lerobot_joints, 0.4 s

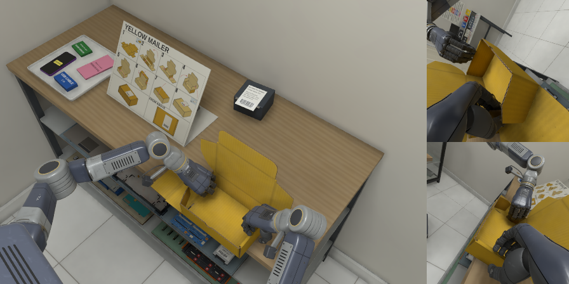R joints 19 65 -34 60 72 -102 -62, 568 -116 956, 0 3 -100, 2 100 3, 23, tips 15 27 124, 21 65 124, 4 65 123, -12 67 122, -27 70 109. L joints 36 73 -76 68 97 -63 -79, 612 116 901, 39 -3 -92, 7 100 0, 0, tips 15 -40 123, 21 -52 125, 4 -51 125, -12 -48 120, -27 -48 109. Torso joints 532. Base. Camera 96 -355 2011, 48 40 -78, 64 -77 0
{"right_j1.pos": 19.1, "right_j2.pos": 65.4, "right_j3.pos": -33.9, "right_j4.pos": 59.8, "right_j5.pos": 72.4, "right_j6.pos": -101.7, "right_j7.pos": -62.5, "right_grip.pos": 24, "right_thumb_x.pos": 14.8, "right_thumb_y.pos": 26.9, "right_thumb_z.pos": 124.1, "right_index_x.pos": 20.8, "right_index_y.pos": 65.0, "right_index_z.pos": 124.2, "right_middle_x.pos": 4.4, "right_middle_y.pos": 64.9, "right_middle_z.pos": 123.3, "right_ring_x.pos": -12.3, "right_ring_y.pos": 66.9, "right_ring_z.pos": 121.8, "right_little_x.pos": -27.0, "right_little_y.pos": 69.7, "right_little_z.pos": 109.4, "left_j1.pos": 35.8, "left_j2.pos": 72.7, "left_j3.pos": -75.6, "left_j4.pos": 67.6, "left_j5.pos": 96.5, "left_j6.pos": -63.0, "left_j7.pos": -79.0, "left_grip.pos": 0, "left_thumb_x.pos": 15.0, "left_thumb_y.pos": -39.7, "left_thumb_z.pos": 122.9, "left_index_x.pos": 20.9, "left_index_y.pos": -52.4, "left_index_z.pos": 125.5, "left_middle_x.pos": 3.5, "left_middle_y.pos": -50.7, "left_middle_z.pos": 124.8, "left_ring_x.pos": -12.4, "left_ring_y.pos": -48.5, "left_ring_z.pos": 120.2, "left_little_x.pos": -27.1, "left_little_y.pos": -48.0, "left_little_z.pos": 108.5, "t1.pos": 531.9, "forward.pos": 0.0, "left.pos": 0.0, "turn_left.pos": 0.0}

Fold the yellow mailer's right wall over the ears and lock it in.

{"right_j1.pos": 19.0, "right_j2.pos": 65.4, "right_j3.pos": -34.5, "right_j4.pos": 59.1, "right_j5.pos": 71.6, "right_j6.pos": -102.0, "right_j7.pos": -62.6, "right_grip.pos": 55, "right_thumb_x.pos": 14.8, "right_thumb_y.pos": 11.6, "right_thumb_z.pos": 124.1, "right_index_x.pos": 22.0, "right_index_y.pos": 86.8, "right_index_z.pos": 124.8, "right_middle_x.pos": 3.5, "right_middle_y.pos": 84.1, "right_middle_z.pos": 126.2, "right_ring_x.pos": -12.3, "right_ring_y.pos": 81.2, "right_ring_z.pos": 121.8, "right_little_x.pos": -27.5, "right_little_y.pos": 83.9, "right_little_z.pos": 109.4, "left_j1.pos": 35.3, "left_j2.pos": 72.8, "left_j3.pos": -75.5, "left_j4.pos": 66.9, "left_j5.pos": 96.7, "left_j6.pos": -63.2, "left_j7.pos": -79.2, "left_grip.pos": 0, "left_thumb_x.pos": 15.5, "left_thumb_y.pos": -45.7, "left_thumb_z.pos": 120.5, "left_index_x.pos": 20.5, "left_index_y.pos": -47.4, "left_index_z.pos": 123.5, "left_middle_x.pos": 3.5, "left_middle_y.pos": -50.2, "left_middle_z.pos": 124.3, "left_ring_x.pos": -12.4, "left_ring_y.pos": -48.0, "left_ring_z.pos": 119.8, "left_little_x.pos": -27.8, "left_little_y.pos": -47.2, "left_little_z.pos": 108.5, "t1.pos": 530.8, "forward.pos": 0.1, "left.pos": -0.1, "turn_left.pos": 0.0}
